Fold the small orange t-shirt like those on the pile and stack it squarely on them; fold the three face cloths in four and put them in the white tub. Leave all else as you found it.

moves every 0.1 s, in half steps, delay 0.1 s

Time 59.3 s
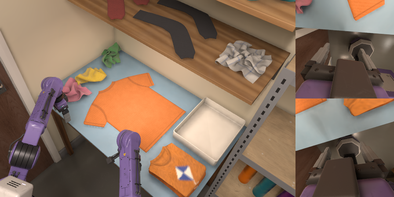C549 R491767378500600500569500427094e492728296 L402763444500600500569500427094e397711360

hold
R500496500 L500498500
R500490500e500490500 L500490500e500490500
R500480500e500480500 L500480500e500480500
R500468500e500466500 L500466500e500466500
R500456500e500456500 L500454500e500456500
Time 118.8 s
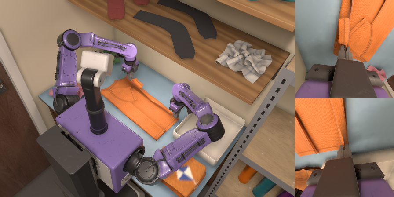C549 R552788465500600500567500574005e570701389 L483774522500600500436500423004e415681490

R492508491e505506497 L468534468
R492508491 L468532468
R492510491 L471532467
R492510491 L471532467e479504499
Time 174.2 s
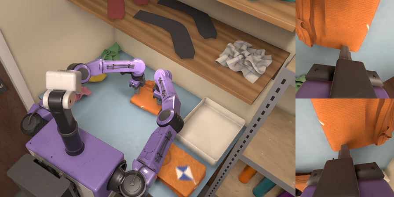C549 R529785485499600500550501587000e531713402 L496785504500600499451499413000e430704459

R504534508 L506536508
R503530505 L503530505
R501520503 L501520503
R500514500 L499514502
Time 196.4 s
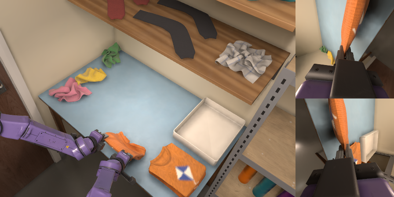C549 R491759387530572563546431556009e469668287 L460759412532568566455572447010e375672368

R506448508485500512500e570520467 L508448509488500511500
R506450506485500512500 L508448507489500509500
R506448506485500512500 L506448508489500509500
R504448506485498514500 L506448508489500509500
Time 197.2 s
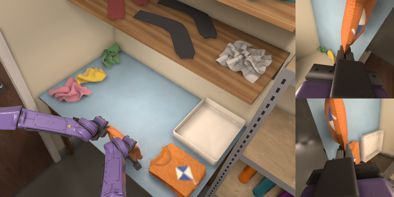C549 R493743390520584551554447565009e484674281 L463743415524579556448560439010e371673372

R504448506487500513500 L504450506489500509500
R504452506486500510500 L504452506489500509500
R504456506489500509500 L504458506491500508500
R503468505491500508500 L503466503494500506500
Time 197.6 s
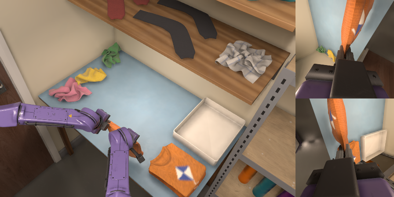C549 R494735391515588545557455569009e485675283 L464735416520584551445553435009e372674372

R503476503494500506500 L501476503494500504500
R502486501
R500492500
hold
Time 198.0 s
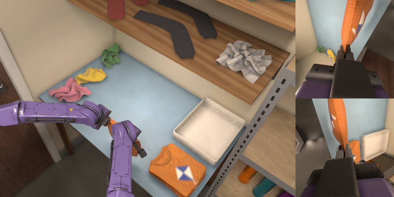C549 R494731391512590542559459570009e484676285 L464731417518585549444550433009e373674372

L500498500
hold
hold
hold
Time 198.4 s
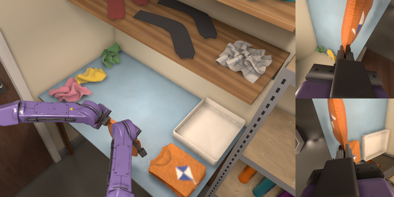C549 R494731392512590542559460570009e484676285 L464731417518586549444550433009e373674372

hold
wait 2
R496500499498502499500 L497500501
R491500497497504501500 L494500504499504502500
R480500496497508503500 L487500506499508502500e480504515
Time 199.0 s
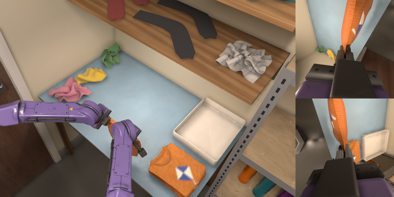C549 R494731392512590542559460570009e484676285 L464731417518586549444550433009e373674372

R468500494496514505500 L480500508499514502500
R458500492494518506500 L473500510499518502500
R450500492494522506500 L468500513499520502500
R444500490491524508500 L466500512499522502500
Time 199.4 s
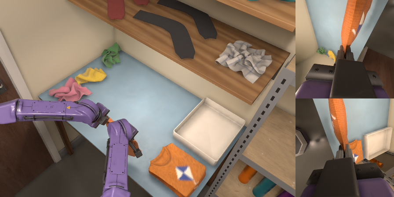C549 R489731391513591539565463566009e480674286 L461731418521586547439549438009e367674375

R443500487491524508500 L467500510497524501500
R441500487491524508500 L468500508499524502500
R441500487493524508500 L466500506497524501500
R439500486493524508500e470486507 L466500506499524502500
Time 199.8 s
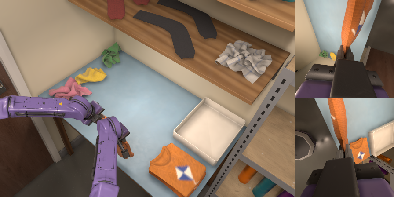C549 R480731389514593533574468559009e474671287 L456731420526586543431548445009e359675379

R439500486494524511500e471488505 L466500506499524502500
R437500485494524511500e472486503 L465500503499524502500
R438502483494522511500e468486502 L466500499499524502500
R436502483495522509500e466484501 L465500499499524502500
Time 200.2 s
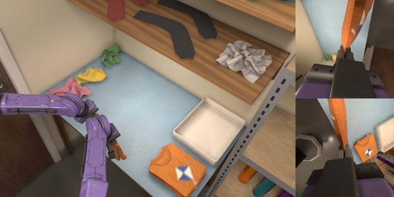C549 R471732387514595528583473550009e469668288 L451731420531587539425547455009e351676382

R436500483495522509500e466486501 L463500496499522504500
R436500483495524509500 L461500496499522504500
R437500481495524509500 L462500494499522504500
R437502481495524509500 L462500494499524502500
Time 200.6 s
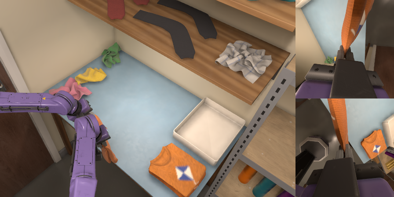C549 R461732384512596524589478540009e464666288 L445731420534587535419546464009e343679384

R434500482497522509500 L465500492499524502500
R434500482496522511500 L465500492499522502500
R434500482496522511500 L465502492499522502500
R436502483497522509500 L465500490499522502500
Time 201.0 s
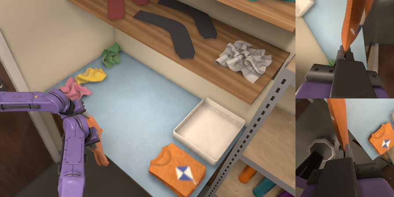C549 R451732381510597521594484529009e458664288 L439732419537588530415545474009e336681386

R436500483499522510500 L465500490499522502500e456526511
R436500483499522510500 L463500490499520502500e457526509
R436500483499522510500 L463500490499520504500e458526507
R436500483499520510500 L464502488499522504500
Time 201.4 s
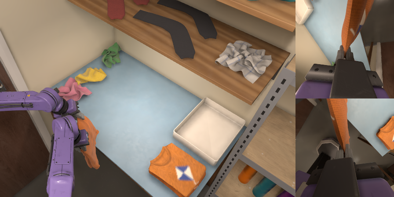C549 R441732379508598519598489518009e453662287 L434732417540588526412545483009e329685387

R436502483497520509500e484498499 L465500486499522504500
R436500483499520510500e494500500 L465500486499522502500
R438502483497522508500e501502504 L463500485499520502500
R438500483500522506500e501502504 L463500485499520502500
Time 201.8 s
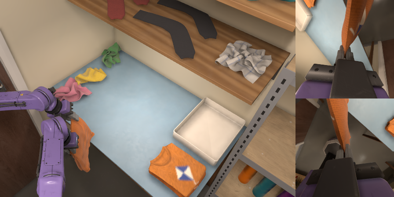C549 R431732376505598518600494507009e451662287 L428732415541589521410543493009e323689387

R436500485500520506500e498504506 L463500484501520503500
R436500485501520504500e496504507 L463500484501520503500
R436500485499520504500e493504508 L463500484500522500500
R436500483499520504500e492504510 L463500484500522500500
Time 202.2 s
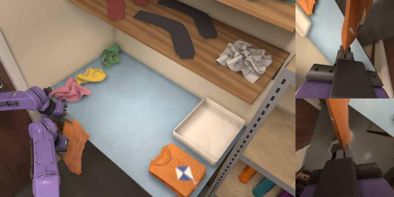C549 R421732374504598517600496496009e450663288 L422732413542589516410542503009e317693387

R436500485501520504500e492506512 L464500482500522500500
R436500485501520504500e490506511 L464500482499520502500
R436500485501520504500e489508513 L465500480499520502500
R440500484501520504500e490508516 L466500482499518502500
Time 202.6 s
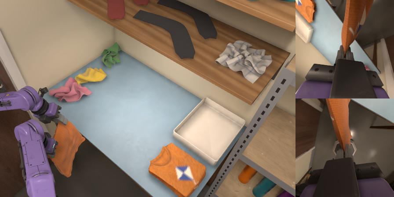C549 R411732371504599517599498486009e448664290 L417732410544589511410542513009e311697386

R446500486501518503500e494510517 L470502484500518500500
R459500490501514503500e499510515 L475500485500514500500
R473500493499510502500e502508513 L482500490
R484500497e501506509
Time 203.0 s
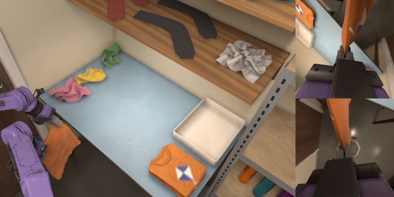C549 R403732369505598517597499477008e448665292 L412732407545589507412542521009e307701385

Re501502504
hold
L500500500500502500500
hold
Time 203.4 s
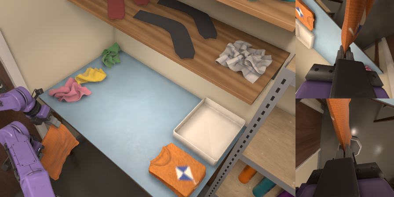C549 R401732369504599516597500475008e448665293 L411732407544589507412542522009e307701385

hold
hold
hold
hold
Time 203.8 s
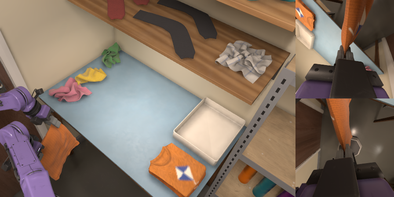C549 R401732369504599516597500475008e448665293 L411732407545589506412542522009e307701385

B501500499
B502500499
B503500498
B503500497
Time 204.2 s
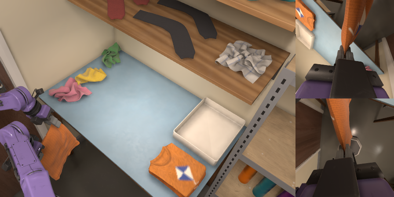C549 R402732369504599516597500475008e448665293 L412732407545589506412542522009e307701386

L500500500502502501500 B504500496
B505500496
B506500495
B507500494
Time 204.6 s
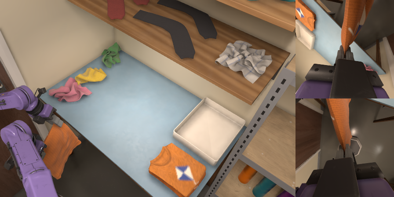C549 R404732371505599516597500474008e449665294 L414732408545589506412542524009e310701388

L500500500500500500500 B508500494
B509500494
B509500493
B510500492
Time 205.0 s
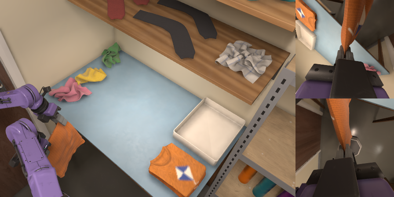C549 R408732373505599516596500472008e452665296 L419732411545589505413542525009e314701393

B510500492
B511500491
B512500491
B513500490
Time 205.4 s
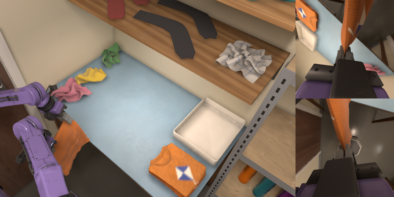C549 R413732376505599516595500470008e456665297 L425732413545589504413542527009e320701398

B513500490
B514500489
B514500489
B515500488
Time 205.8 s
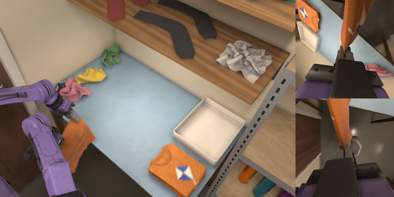C549 R420732379506599516594500467008e460665300 L433732416545589503414542530009e328701404

B515500488
B515500488
B516500488
L501498498 B517500487
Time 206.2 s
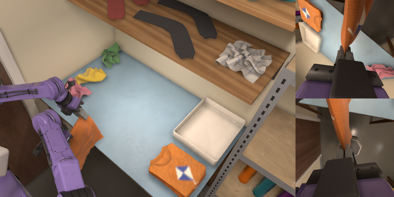C549 R427732383506599515593500464008e465665302 L442732419545589501415542533009e337701411

B517500487
B517500486
B517500486
B517500486
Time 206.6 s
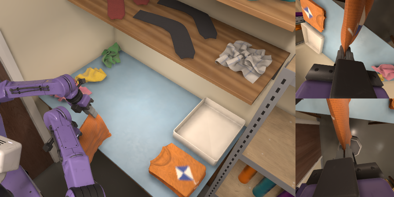C549 R436732387507599515592500460008e470665304 L452732423545589500417542536009e347701419

B517500486
B518500486
B518500486
B518500486
